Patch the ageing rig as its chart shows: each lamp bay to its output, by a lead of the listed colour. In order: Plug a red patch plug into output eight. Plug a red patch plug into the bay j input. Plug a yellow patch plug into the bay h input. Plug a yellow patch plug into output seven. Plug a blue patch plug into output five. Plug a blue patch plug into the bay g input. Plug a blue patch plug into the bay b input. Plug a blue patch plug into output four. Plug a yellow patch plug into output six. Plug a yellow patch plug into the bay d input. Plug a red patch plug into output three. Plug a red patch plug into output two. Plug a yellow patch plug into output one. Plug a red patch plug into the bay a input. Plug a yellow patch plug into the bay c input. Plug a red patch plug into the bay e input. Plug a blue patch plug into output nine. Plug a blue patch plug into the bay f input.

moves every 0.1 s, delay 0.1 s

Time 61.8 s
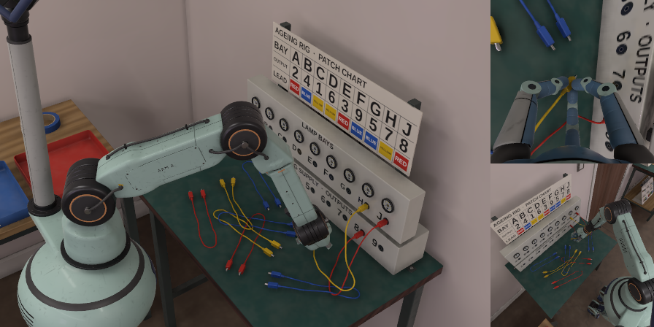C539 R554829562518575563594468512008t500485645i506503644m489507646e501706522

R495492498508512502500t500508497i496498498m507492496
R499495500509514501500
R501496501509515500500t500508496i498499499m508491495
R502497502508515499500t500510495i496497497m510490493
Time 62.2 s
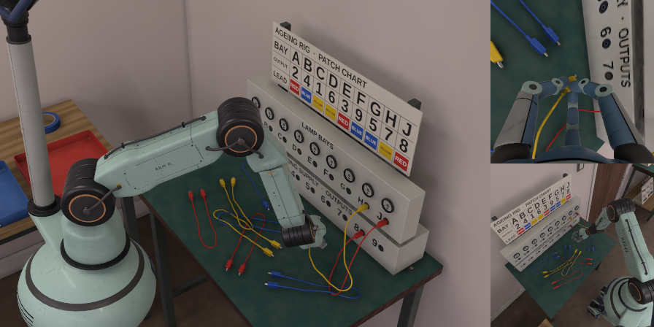C539 R552825561529568567595469490004t500486645i503502642m489508646e500702520

R503498503507515498500t500512493i494496495m512488491
R505499505506516496500i494496496
R506499506506516495500
R506500506504516495500t500512494m513487491
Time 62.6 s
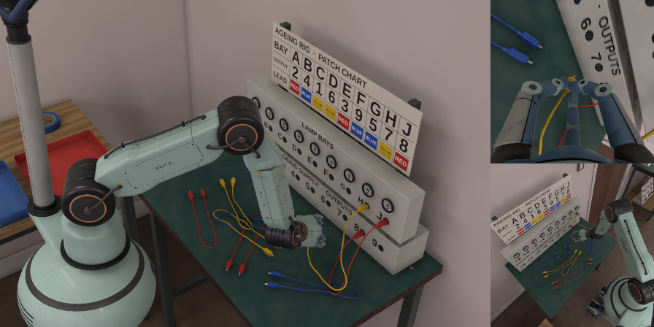C539 R555824563548560565588467465003t500487645i502501641m490508646e500702523

R507500507502515494500t500514493i492495495m515486489
R507501507501515493500t500516491i490494493m517485487
R508501508500514493500t500514492i493496495m515486489
R512501511499511494500t500516491i491495493m517485487
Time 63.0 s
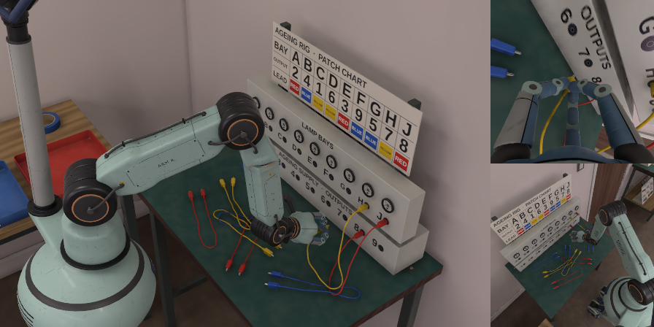C539 R559824565566553553575461446002t500487645i502501642m490508646e499704530

R517500513499508496500t500517490i490494492m518484486
R518500513499505498500i490494493
R516500512
R510500508t500512494i497498498m511487492
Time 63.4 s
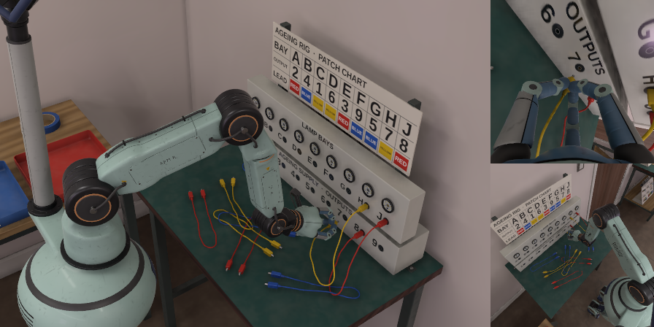C539 R566824570574550546567457439002t500487645i501501641m490508646e499707538

hold
hold
hold
hold
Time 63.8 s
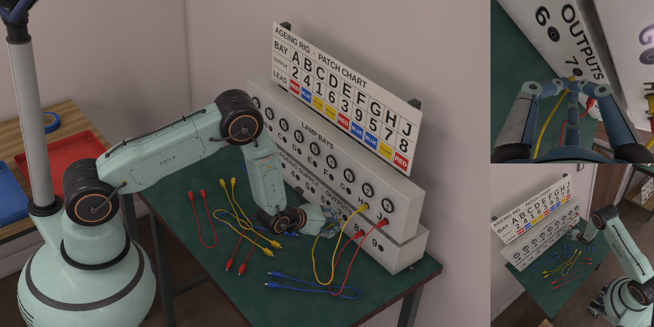C539 R568824572574550545567457439003t500487645i502501642m490508646e499708539

hold
R503499501
R506498502501500499500
R505499502
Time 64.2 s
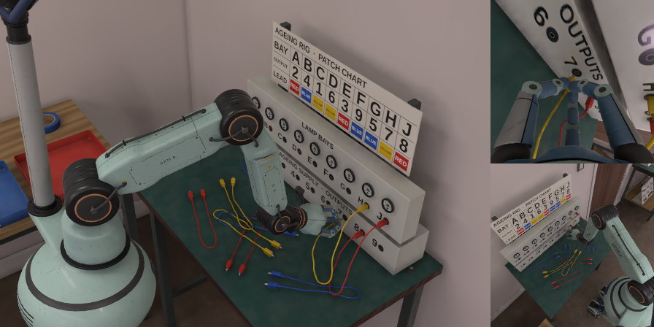C539 R569823572574550546566457439003t500487645i502501642m490508646e499708539

R504500502i497498498m511486491
R504500503
R504500503
R505500503t500514492i497497498m512485490
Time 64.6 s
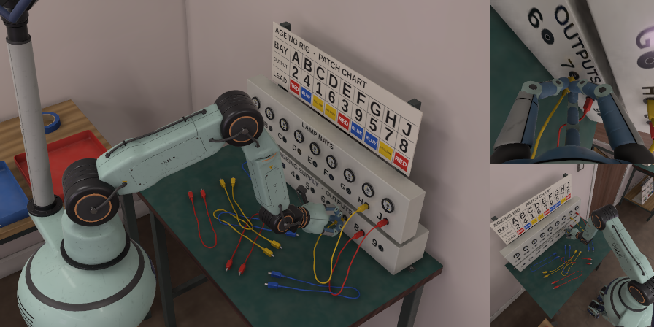C539 R570823573574549546566457439003t500487645i502501641m489507646e499709539

R505501504t500515491i495496496m514484488
R506501504t500517490i493495495m516483487
R506501504i492495495m517483486
R506501505i493495495
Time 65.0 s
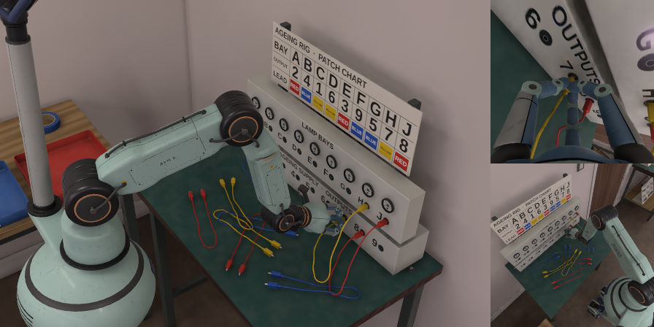C539 R571823573574549546566457439002t500487645i501500641m490507646e499709539

R506501505
R507501505
R507502505
R506502505
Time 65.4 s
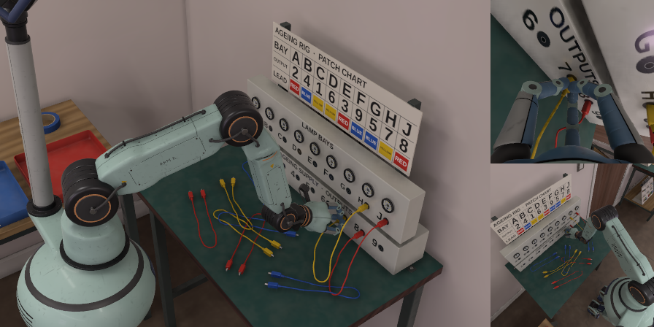C539 R572823574574549546566457439002t500487645i501500641m490507646e499709539

Ri494496496m517483486
R501501501
R498501499
Rt500518489i494496496
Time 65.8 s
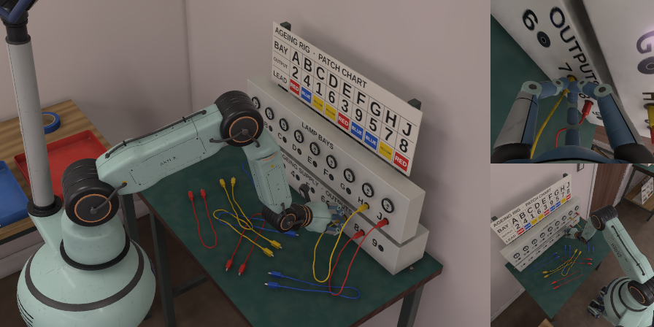C539 R572823574574549546566457439002t500487645i501500641m490507646e499709539

R501500501t500516491i497497499m514484489
Rt500514492i500499500m512485491
hold
Ri501500501m511486491
Rt500515491i498498499m513484489
Rt500512494m512489492
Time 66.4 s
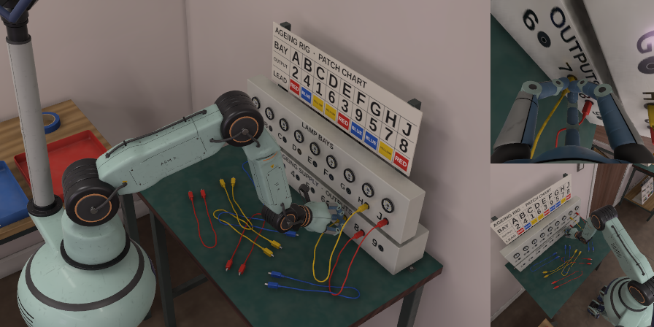C539 R572823574574549546566457439003t500486645i502500642m489508646e499709539

Rt500504498i499499499m504495498
Rt500499500i501501500m499500500
Rt500497500i503502500m497501500
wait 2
Rt500499500
R499500499t500500499
